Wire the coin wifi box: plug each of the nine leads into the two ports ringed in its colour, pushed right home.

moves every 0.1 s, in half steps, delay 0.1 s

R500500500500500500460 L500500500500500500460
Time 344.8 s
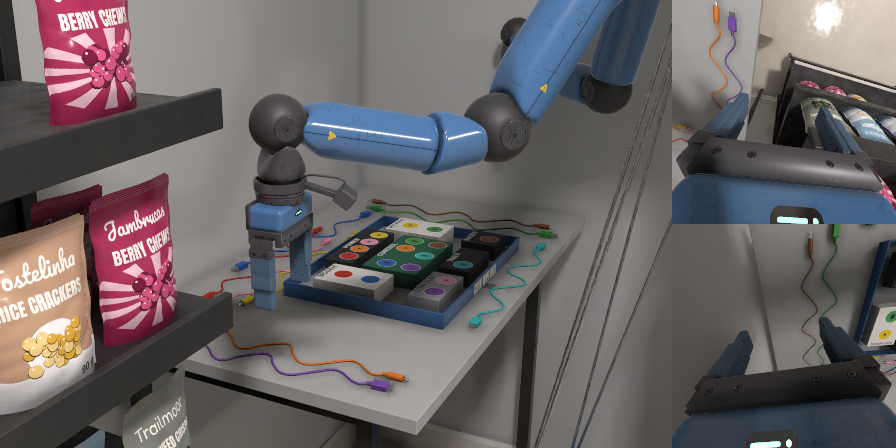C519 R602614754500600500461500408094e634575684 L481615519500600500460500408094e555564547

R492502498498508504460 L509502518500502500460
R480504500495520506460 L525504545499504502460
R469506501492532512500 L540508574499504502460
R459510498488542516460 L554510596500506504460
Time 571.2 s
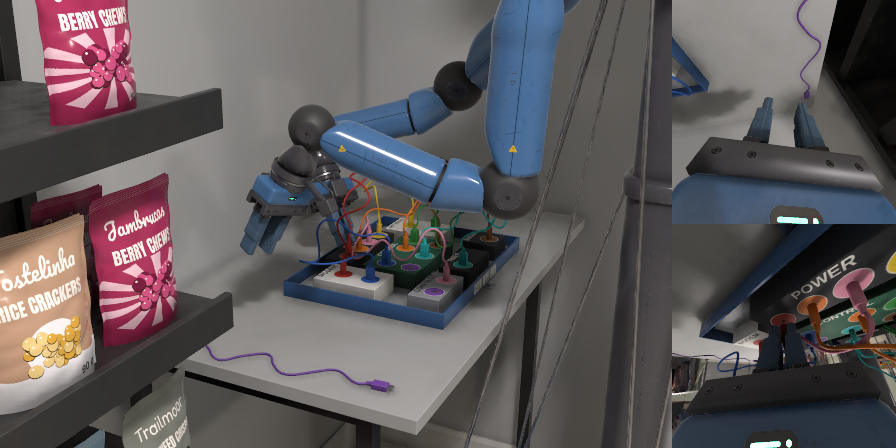C519 R503649658530581450585500553011e558571674 L464625588458590508434476429032e565593569

R499512502502500501500
R499510502
hold
hold
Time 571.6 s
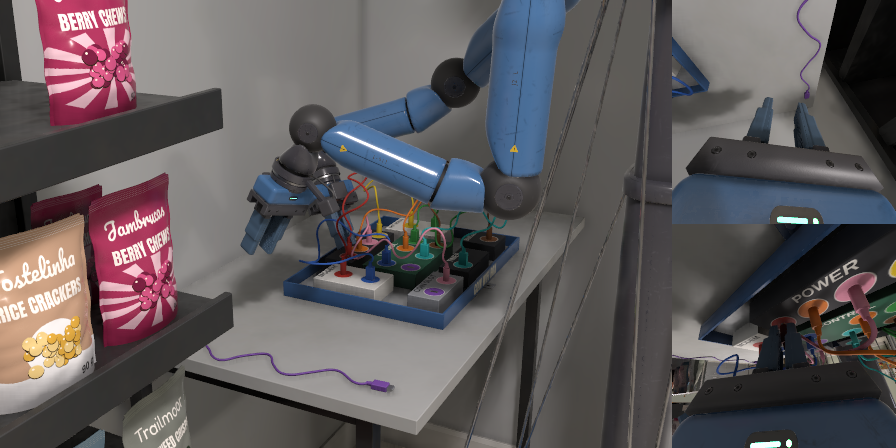C519 R503650658531581450585500553011e556570675 L464625588457590508434476429032e565593569

R499516502
R501520503504500502500
R501518503
R499520502
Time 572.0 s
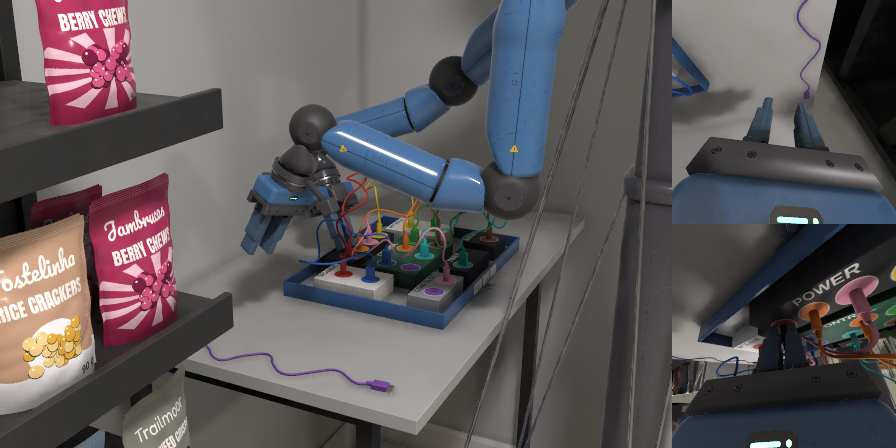C519 R503651658531581450585500553011e556569675 L464625588457590508434476429032e565593569

R499522502
R499520502
R499512502
R500504500
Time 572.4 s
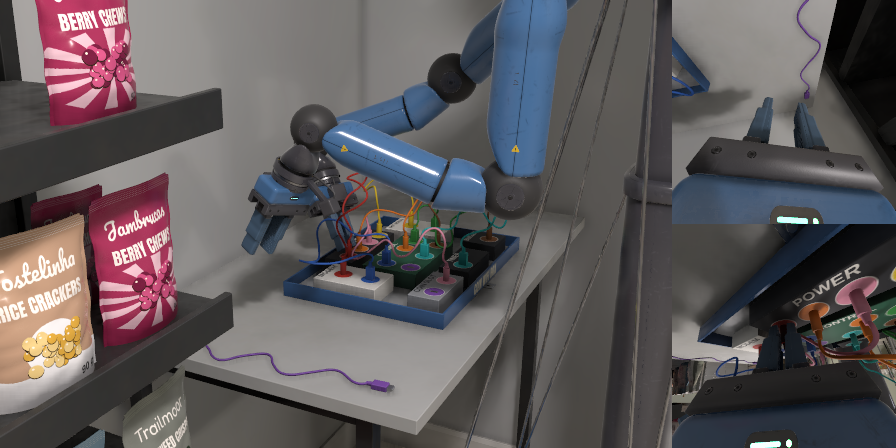C519 R503651658531581450585500553011e554568675 L465625588457590508434475429032e565593569

R500500500502500501500
R500498500
R500496500
hold
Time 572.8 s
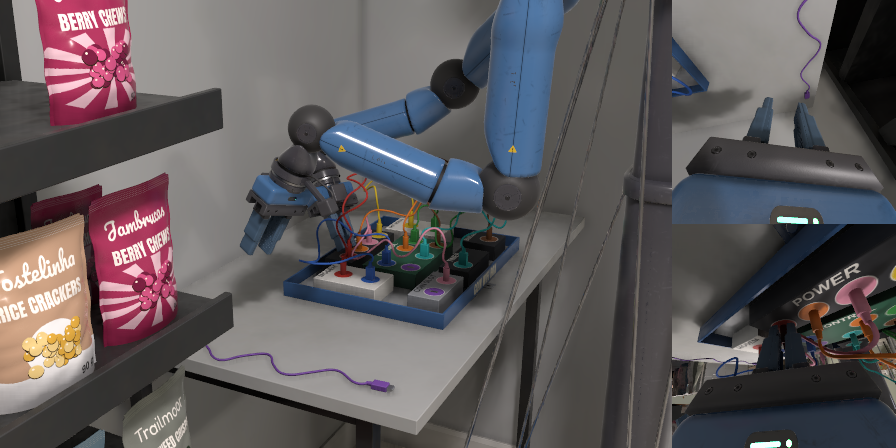C519 R503651658531581451585500553011e557570674 L464625588458590508434476429032e565593569

hold
R500498500
R500498500500500500514
hold
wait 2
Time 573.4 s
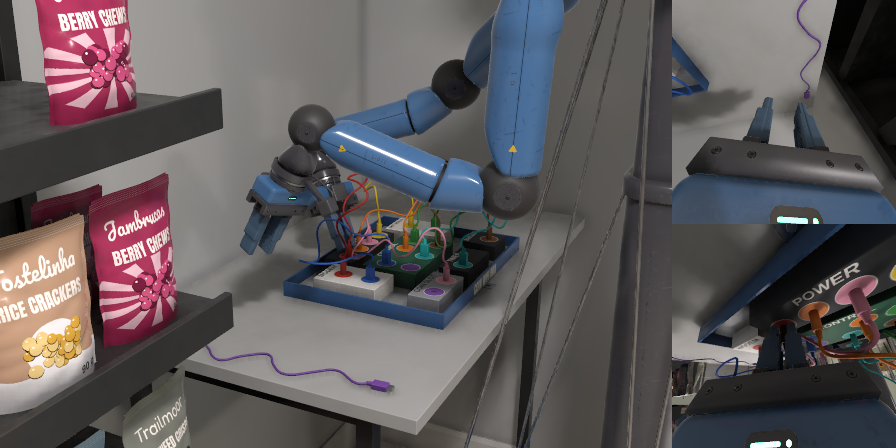C519 R503651658530582451585500553011e557571674 L464625588458590508434476429032e565593569

hold
hold
R499498502 L500500500502498501503
R493484510 L494504499510488498500
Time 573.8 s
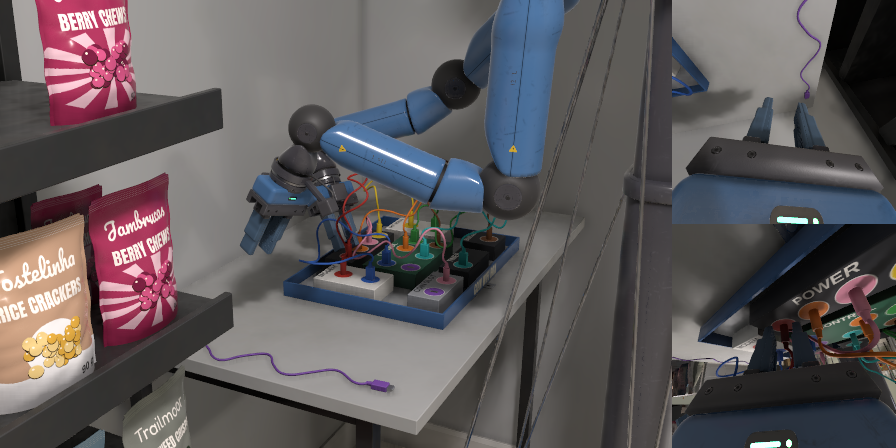C519 R503651658530582451585500553025e557571674 L464625588458590508434476429032e565593569

R488466521 L488508501518478495500
R476444533500504500500 L482514500526468492500
R465426546501510498500 L479516501531462490500
R451418557505522494500 L477516502534460489500
